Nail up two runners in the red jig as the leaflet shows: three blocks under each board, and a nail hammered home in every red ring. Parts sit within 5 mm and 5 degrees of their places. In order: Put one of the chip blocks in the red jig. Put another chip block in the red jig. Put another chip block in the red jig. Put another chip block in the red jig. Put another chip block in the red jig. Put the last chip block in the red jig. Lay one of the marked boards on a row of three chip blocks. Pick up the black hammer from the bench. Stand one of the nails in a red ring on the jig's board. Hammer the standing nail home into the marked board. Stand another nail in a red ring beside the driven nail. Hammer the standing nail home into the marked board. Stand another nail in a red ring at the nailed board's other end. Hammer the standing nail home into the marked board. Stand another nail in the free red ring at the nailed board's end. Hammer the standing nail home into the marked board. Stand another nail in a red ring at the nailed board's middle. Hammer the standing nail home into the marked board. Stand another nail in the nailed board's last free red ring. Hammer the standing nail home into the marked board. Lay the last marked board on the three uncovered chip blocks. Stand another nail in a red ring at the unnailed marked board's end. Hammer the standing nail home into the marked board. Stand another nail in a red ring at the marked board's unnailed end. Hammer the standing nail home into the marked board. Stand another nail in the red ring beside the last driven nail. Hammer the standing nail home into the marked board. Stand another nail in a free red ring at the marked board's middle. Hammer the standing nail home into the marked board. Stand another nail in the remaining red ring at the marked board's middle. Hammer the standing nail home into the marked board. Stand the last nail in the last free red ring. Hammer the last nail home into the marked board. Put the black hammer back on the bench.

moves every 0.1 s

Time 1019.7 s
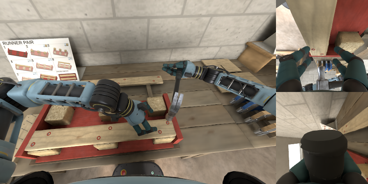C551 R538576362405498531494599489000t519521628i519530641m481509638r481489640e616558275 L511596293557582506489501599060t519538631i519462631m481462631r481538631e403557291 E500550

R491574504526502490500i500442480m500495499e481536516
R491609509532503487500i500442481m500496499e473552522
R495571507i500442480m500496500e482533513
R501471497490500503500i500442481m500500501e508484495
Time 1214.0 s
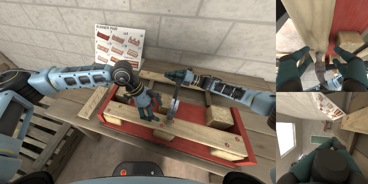C551 R546592369407497536499600506000t519523627i519532641m481510640r481489640e611561280 L518596303555582484528500596060t519538631i519461631m481462631r481538631e412553296 E500550

R527311515440495524500i500441481m500498499e505421495
R516382507459496516500i500464494m500492499e499451499
R497511495499500498500i500461493m500491499
R480628486536504483500i500458492m500493499e498551505
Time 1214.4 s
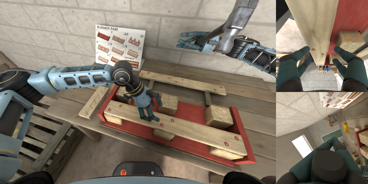C551 R553549374406496534483591462000t519524627i519534641m481514640r481490640e614544279 L518596304556582484528500596060t519538631i519461631m481462631r481538631e413553297 E500550

R474683481556505476500i500453491m500496499e486581512
R480636483543505482500i500450490m500499500e485562509
R497511495503502498500i500448488m500499500e500505501
R513389508465498513500i500445487e514448492
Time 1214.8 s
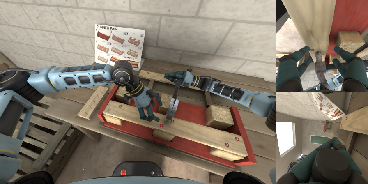C551 R545597368407497536500600510000t519524626i519535641m481510640r481489640e610563280 L518596303555582484528500596060t519538631i519461631m481462631r481538631e412553296 E500550

R525320515444496521500i500443485e511422492 Le501504500
R522340511448495521500i500447486m500495499e500434499
R505457500482499505500i500454490e500481500
R486583489523502489500i500451488m500492499e499534503 Le502501500
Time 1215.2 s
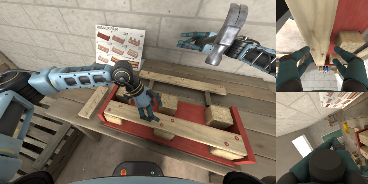C551 R552549373406497534483591462000t519523627i519533641m481515640r481490640e614543279 L518596304556582484528500596060t519538631i519461631m481462631r481538631e413554297 E500550

R475668482551505478500i500449487m500492498e493572508
R475671480554506477500i500446486m500496499e482579513
R490563490520503491500i500443484e493529505
R507435502478499507500i500446485e509469495
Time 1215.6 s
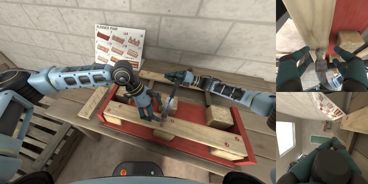C551 R545599368407497537502599513000t519523627i519533641m481510639r481488640e610564280 L518596303555582484528500596060t519538631i519461631m481462631r481538631e412553296 E500550

R522340513450496519500i500444484e514428491
R526316515442495523500i500442482e503424496
R512404506467497513500i500458492m500487498e499461499
R493535493508501496500i500455490m500488498
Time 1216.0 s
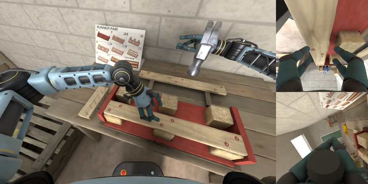C551 R553549373406497534483591462000t519523627i519532641m481515640r481490640e614542279 L518596304556582484528500596060t519538631i519461631m481462631r481538631e413553297 E500550

R478644484542504482500i500453489m500490498e496561508
R473686479558505476500i500449488m500499500e483583512
R483613484536504484500i500446486m500502501e487551510
R500483498494501501500i500444485m500501501e504492497
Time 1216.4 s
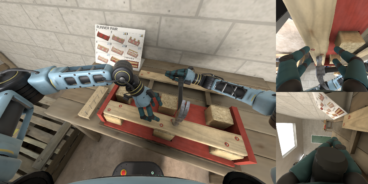C551 R545599367407497536501599513000t519523627i519533641m481510639r481490640e609564281 L518596304555582484528500596060t519538631i519461631m481462631r481538631e412553296 E500550

R516367511459498515500i500442483e515440490 Le499501500
R525313517443496523500i500441482e508421494
R518358512453497519500m500494499e500442498
R500484499491501502500i500442481e501491499
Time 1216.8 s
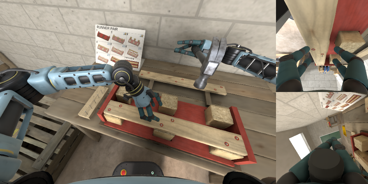C551 R552551373406496534483592464000t519522628i519531641m481519641r481490640e614543279 L518596304556582484528500596060t519538631i519461631m481462631r481538631e413553297 E500550

R484607486530503486500m500491499e499543504 Le502500500
R475677481554506477500m500493499e490577509
R477656480550505479500m500498499e483573510 Le501503501
R493538492512502494500m500498500e497518501
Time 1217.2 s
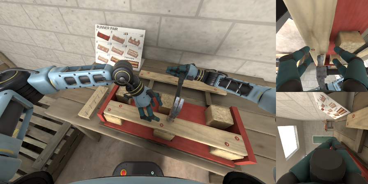C551 R546595368407496536500600510000t519522628i519531641m481514640r481490640e611562280 L518596304555582484528500596060t519538631i519461631m481462631r481538631e412553296 E500550

R511413505471498510500m500497499e511459493 Le500505500
R523330514447496520500m500499500e513424491
R524326513444495522500m500498500e501428498
R508431503474498509500i500463493m500487498e500473499
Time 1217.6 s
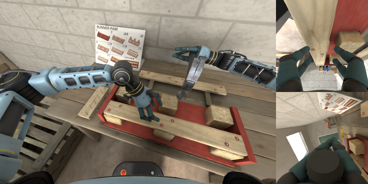C551 R551556372406497534485594469000t519522628i519531641m481520641r481490640e614545278 L518596304555582484528500596060t519538631i519461631m481462631r481538631e413554297 E500550

R489561491516502492500i500461493e499525503 Le501500500
R476659483547505480500i500457491m500489498e495566507
R474683479558505476500i500454491m500497499e481583514
R487590486529504488500i500450489e490541508
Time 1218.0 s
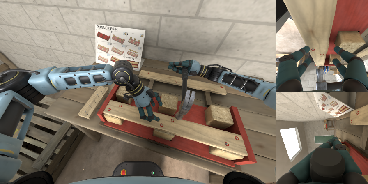C551 R546590369407497536498600504000t519524626i519535641m481511640r481490640e611560280 L518596304555582484528500596060t519538631i519461631m481462631r481538631e412554297 E500550

R503462500487500504500i500448488m500499500e506482496
R513412507469499509500i500445486e513455494
R512450506476499504500i500443484m500499500e504472501
R505497503487500500500i500442483m500493499
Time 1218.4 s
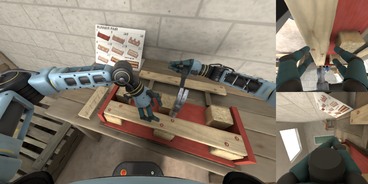C551 R549579370407499536495599490000t519523627i519533641m481515640r481490640e614554279 L518596304556582484528500596060t519538631i519461631m481462631r481538631e413554297 E500550

R501512503i500441482
R499504501497500499500
Ri500441481m500494499
Rm500493499
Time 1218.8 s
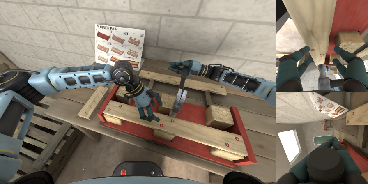C551 R549583370407501536497599489000t519523627i519532641m481518641r481490640e613554279 L518596303555582484528500596060t519538631i519461631m481462631r481538631e412554296 E500550

Rm500492499
Rm500491499
Ri500441481m500490499e499510500
Rm500488498e501515497
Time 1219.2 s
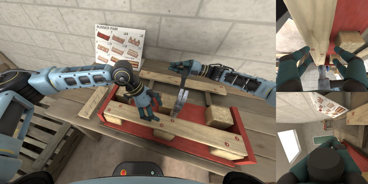C551 R549583370407501536497599489000t519523627i519532641m481519641r481490640e613554279 L518596304555582484528500596060t519538631i519461631m481462631r481538631e413554296 E500550

Rm500486498
Rm500485497e500520497
Rm500484497e500511498
Rm500484497
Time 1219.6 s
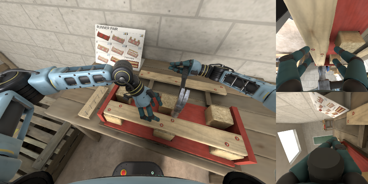C551 R549582370407501536497599489000t519523627i519532641m481514640r481490640e614559278 L518596304555582484528500596060t519538631i519461631m481462631r481538631e413554297 E500550

Rm500483496
hold
Rm500484496
hold
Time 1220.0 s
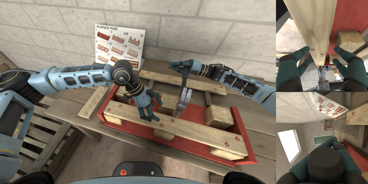C551 R549582370407501536497599489000t519523627i519532641m481510640r481490640e614561277 L518595304555582484528500596060t519538631i519461631m481462631r481538631e413554297 E500550

R498492498495500502500
R498477497496500504500
R502443498489499509500e504482499
R511387505469497516500e502458502 Le501499501
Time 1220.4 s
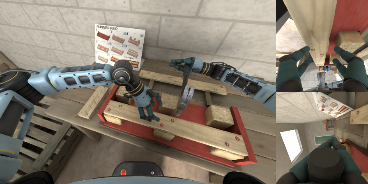C551 R549575370407498536493599489000t519522627i519532641m481510640r481490640e615559276 L518595304555582484528500596060t519538631i519461631m481462631r481538631e412554296 E500550

R514376507461496517500e498451507
R502467500486499504500e499486502 Le500499499
R485586489522503488500e498533500
R475671484549506478500m500491497e489570504
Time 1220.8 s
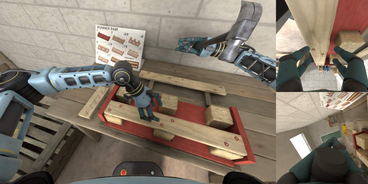C551 R552553372406496534484593468000t519523627i519532641m481502638r481489640e615554277 L518596304556582484528500596060t519538631i519461631m481462631r481538631e413554297 E500550

R475675482553506477500m500501500e478579507
R490566491520503491500m500503501e492529502
R507437502477499507500i500453489m500506501e510471497
R522341511450496519500i500451488m500507501r500503500e518430498
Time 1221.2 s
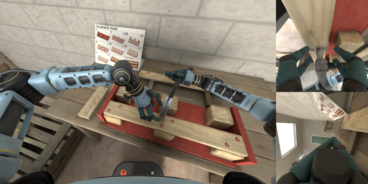C551 R546590368407496537498600505000t519522627i519532641m481507639r481488640e613566277 L518596303555582484528500596060t519538631i519461631m481462631r481538631e413554296 E500550

R526316512441494523500i500448486m500505501r500502500e506423504
R512405504467497513500i500464494m500493499e502461503
R493536493508501495500i500461493m500491499e499515501
R478646486542504482500i500459492m500492499r500499500e493560502
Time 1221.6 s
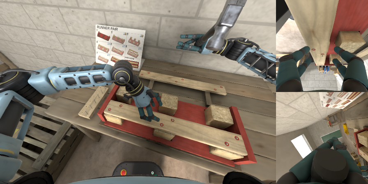C551 R552555372406497534485593468000t519524626i519535641m481515640r481489640e616551277 L518595304556582484528500596060t519538631i519461631m481462631r481538631e413554297 E500550

R473688481558505476500i500453491m500494499r500499500e479582506
R484615486536504485500i500451490m500501500r500501500e485551503
R499484497494501501500i500448488m500496499e504492499
R516369509459498515500i500446487m500497499r500501500e519441493
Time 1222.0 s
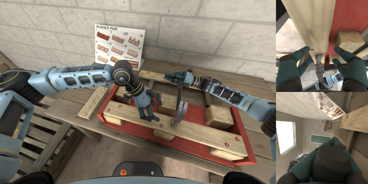C551 R545596367407497535500600509000t519524626i519534641m481513640r481487640e611568277 L518596303555582484528500596060t519538631i519461631m481462631r481538631e412554296 E500550

R525314515443496523500i500444485r500503499e512423499 Le500501500
R519359511453497518500i500444484m500496500r500501500e503444502
R500484499491500501500i500443483m500493499e500495500
R483608487530503486500e497542500
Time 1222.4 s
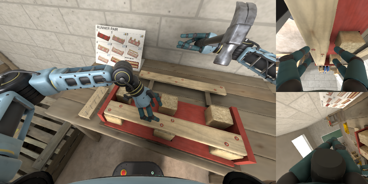C551 R552551372406497534484592464000t519523627i519532641m481515640r481489640e616550277 L518596304556582484528500596060t519538631i519461631m481462631r481538631e413555297 E500550

R475677483554506477500i500442482m500492499e486574505
R477656482550506479500m500497500e480568506
R493538492512503494500i500441481e496517501
R510412504471498510500i500444484r500503499e513461496
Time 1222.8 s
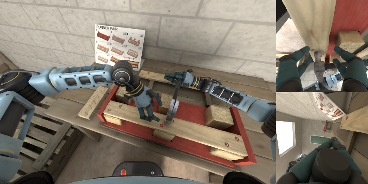C551 R545599367407496537501599512000t519523627i519532641m481511640r481484641e611570277 L518596303555582484528500596060t519538631i519461631m481462631r481538631e412554296 E500550

R523330512448495520500i500442482m500500499r500506499e517427497
R524326512445495522500m500501500e505431503
R509431502475498509500i500463493r500499500e501472501 Le501502500
R489561491516502492500i500461493m500492499e499524499
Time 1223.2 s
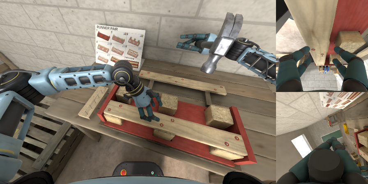C551 R552549372406496534483591463000t519522627i519532641m481518641r481490640e615549277 L518596304556582484528500596060t519538631i519461631m481462631r481538631e413555297 E500550

R476659484547505480500i500457491m500492499e492565501
R474683481557505476500i500454491e477581509
R487590488529504488500i500450489m500501500e488540505
R503459500486500504500i500452490m500499500e507482498
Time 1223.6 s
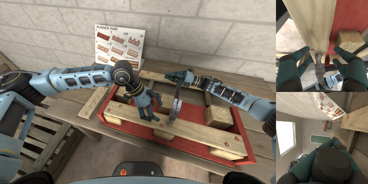C551 R545598367407496536501599513000t519524626i519534641m481513640r481489640e610571278 L518596304555582484528500596060t519538631i519461631m481462631r481538631e412555296 E500550

R518352510454497517500i500450489m500499500e519436495
R526311514441495523500i500448487m500499500r500502500e509423501 Le500500500
R516381507460496516500i500463494m500489499e502452503
R498510495500500499500i500461494m500490499e499503502
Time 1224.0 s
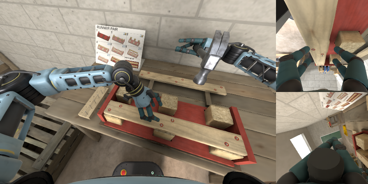C551 R552550372406496534483592464000t519523627i519533641m481519641r481489640e615550277 L518596304556582484528500596060t519538631i519461631m481462631r481538631e413555297 E500550

R480628486537503484500i500457492m500490498e495551500
R473683482557506476500i500454492m500495499r500499500e482578507
R479637484544505481500i500450490e482562505
R497510496502502498500i500452490e500504500
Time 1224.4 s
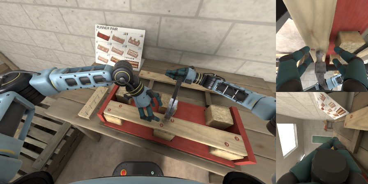C551 R545598367407496536501599513000t519525626i519535641m481512640r481488640e611570277 L518596304555582484528500596060t519538631i519461631m481462631r481538631e412555296 E500550

R513389507465498513500i500449489e516451495
R524321513446496521500i500447487r500503499
R522340510450495520500i500446486m500496499r500502500e504436502
R505456500483498506500i500444484r500501500e500480502
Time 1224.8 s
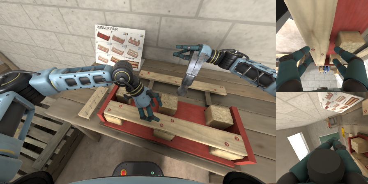C551 R551554371406496535484593468000t519523627i519533641m481518641r481487640e616552276 L518596304555582484528500596060t519538631i519461631m481462631r481538631e413555297 E500550

R487584490523502489500i500442483m500493499e497532501
R475669484551505478500i500441482m500494499e488571505
R475671481554505477500e478577507
R490564490521503491500i500441481m500498500e492529502
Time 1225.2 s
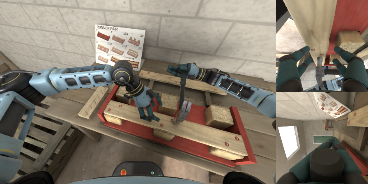C551 R546593367407496535499600509000t519523627i519532641m481512640r481488640e612567277 L518596304555582484528500596060t519538631i519461631m481462631r481538631e412555296 E500550

R506444502481500506500e510472496
R513415506471499509500i500440481r500503499e515458495
R510460505480500503500i500441481r500502500e504479503
R504502504m500495499e497496507
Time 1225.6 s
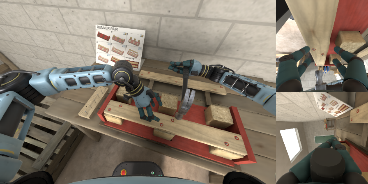C551 R549580369406499535495599490000t519522627i519531641m481515640r481487640e615561277 L518596304556582484528500596060t519538631i519461631m481462631r481538631e413555297 E500550

R501510503m500494499
Rm500494499
hold
R498496497495500500500m500492499
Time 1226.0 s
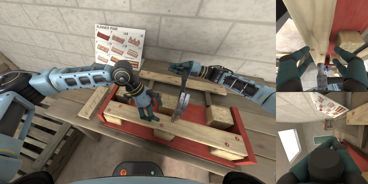C551 R549584369407500536497600491000t519522627i519531641m481518641r481488640e614561277 L518596303555582484528500596060t519538631i519461631m481462631r481538631e412555296 E500550

Rm500491499
Rm500490499
R499497499m500488498
R500483500495500503500m500487498
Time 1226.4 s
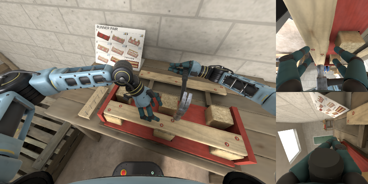C551 R549583369407500536497600491000t519522627i519531641m481518641r481488640e614561277 L518596304555582484528500596060t519538631i519461631m481462631r481538631e413555296 E500550

R501461502493500506500m500485497
R508409508476498513500m500484497
R515364512458496518500e497449507
R508423505473498510500m500483496e499469505
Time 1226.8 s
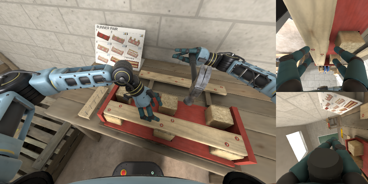C551 R551558372406495534485595474000t519522627i519531641m481515641r481488640e614553277 L518596303555582484528500596060t519538631i519461631m481462631r481538631e412555296 E500550

R492541493508501495500m500485497e498513502
R478651485541505481500m500488497e493561501
R473693483558507475500m500501500e477585508
R484608488533505485500m500501500r500501500e486549505
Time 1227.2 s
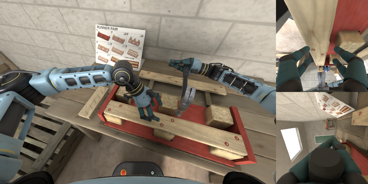C551 R547588370407496536498600505000t519522627i519531641m481508639r481487640e612565279 L518596304555582484528500596060t519538631i519461631m481462631r481538631e413555297 E500550

R502470498488500503500m500497499e506485499
R518356508455496516500m500505501r500503499e519437495
R526310512441495523500m500507501r500503499e511421500 Le500500500
R515380506459496516500i500462493m500498500e503453501
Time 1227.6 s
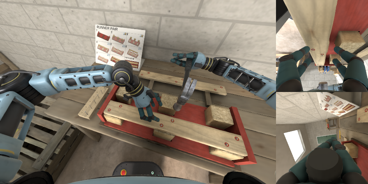C551 R551563372406496535487597478000t519522628i519531641m481516640r481487640e614555277 L518596303555582484528500596060t519538631i519461631m481462631r481538631e412555297 E500550

R497511495499500499500i500465494m500493499r500503499e500502500
R480632487537504483500i500461493e494554503
R474690483558506476500i500456492e479583508
R481631485i500454492m500499500e482559506
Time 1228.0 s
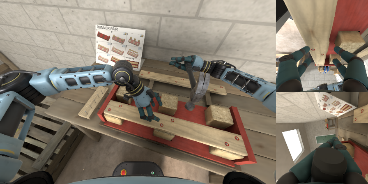C551 R548585370406496535496600499000t519524626i519535641m481511640r481489639e612564278 L518596304555582484528500596060t519538631i519461631m481462631r481538631e413555297 E500550

R498498496499501500500i500451490e502498498
R514375507461498514500i500448488r500502500e519443493
R524314512443496522500i500445487r500502500e515422497 Le500500500
R519358507454497518500i500453490e505443500
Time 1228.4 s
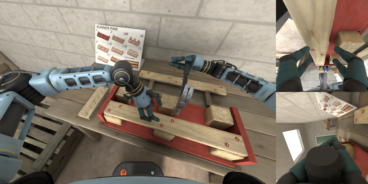C551 R550566371406496535488597481000t519523627i519533641m481520641r481490640e615556277 L518596303556582484528500596060t519538631i519461631m481462631r481538631e413555296 E500550

R502483498491499502500i500464494e500491502 Le500497500
R484609489531503486500i500462494m500491498e495544503
R474682484556505476500i500457492e483578507
R478651483548505480500i500454492m500499500e480569505
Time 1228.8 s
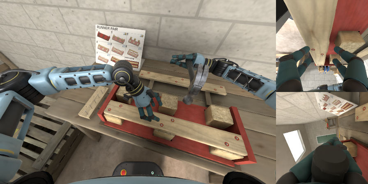C551 R548582370406497535495600495000t519525626i519535641m481510640r481490640e613562278 L518596304555582484528500596060t519538631i519461631m481462631r481538631e413554297 E500550

R495525493508502496500i500450490e498513500
R512397505467499512500i500448489e516454494
R523321513445496521500i500445487e516423497 Le501500501
R521339509448496521500i500448488m500494499e506435502
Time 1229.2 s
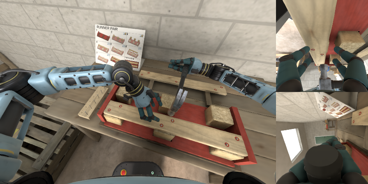C551 R548579370407497536494600493000t519523627i519533641m481521641r481490640e615557277 L518596303555582484528500596060t519538631i519461631m481462631r481538631e412554296 E500550

R505456500482499506500i500461494e501480500
R487584490523502489500i500459493m500490498e497532501
R476670485551505478500i500456492m500493498e487572505
R476672482555505477500i500453490m500498499e476579509
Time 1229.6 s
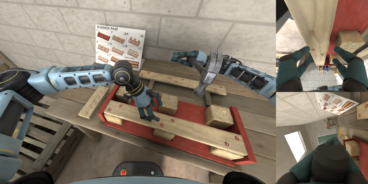C551 R549577371406497535493599490000t519524627i519534641m481509639r481490640e614560278 L518596304555582484528500596060t519538631i519461631m481462631r481538631e413553297 E500550

R490562490520503492500i500450489m500501500e492528503
R507429502477499508500i500447487e512467495
R520335511450497519500i500444486m500501500r500505499e520427495
R524317512444496522500i500442485e508425501
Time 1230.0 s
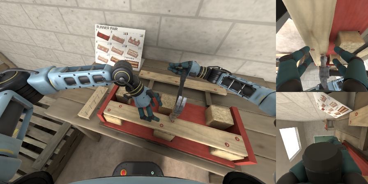C551 R549575370406496535492599489000t519523627i519533641m481519641r481489640e614559277 L518596303556582484528500596060t519538631i519461631m481462631r481538631e412553296 E500550

R510415503471498511500i500466495m500489499e502467500 Le502500500
R492548492513502493500i500464495m500489498e499520501
R478653486545505480500i500460494m500493499e491565504 Le500504501
R474686482558506476500i500455493m500499500e476582510
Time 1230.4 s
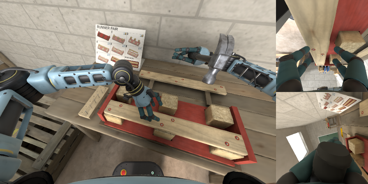C551 R549572371406497535491598485000t519525626i519536641m481508639r481490639e614558278 L518595304555582484528500596060t519538631i519461631m481462631r481538631e413553297 E500550

R485603487533504486500i500453491m500502501e485547506
R501471498490500503500i500451490e506486497
R517360508457497516500i500448488r500502500e520439495
R526311513442495523500i500445487m500501500r500502500e512422499 Le500500500
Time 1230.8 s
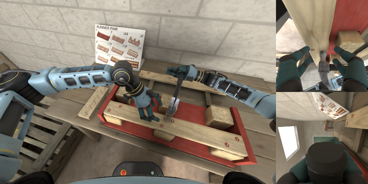C551 R548582369407497536495600495000t519523627i519533641m481521641r481489640e614562277 L518596303556582484528500596060t519538631i519461631m481462631r481538631e413554296 E500550

R517369507457496517500i500463495m500493499e504448501
R499496497496500500500i500465495m500492499e500497501
R481618488534503485500i500462494m500492499e494548503
R474680483556505477500i500458493m500494499r500499500e482577507
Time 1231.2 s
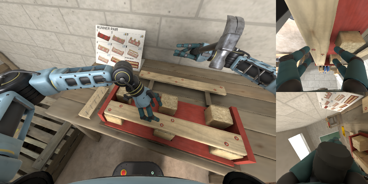C551 R550567371406497535489597478000t519525626i519536641m481513640r481489640e615556278 L518596304556582484528500596060t519538631i519461631m481462631r481538631e413554297 E500550

R479646483547505480500i500455493e479566508
R495524494507502496500i500451491m500497499r500501500e498510500
R509425503474499508500i500449490e514464495
R513424505473499507500i500445488e513463497
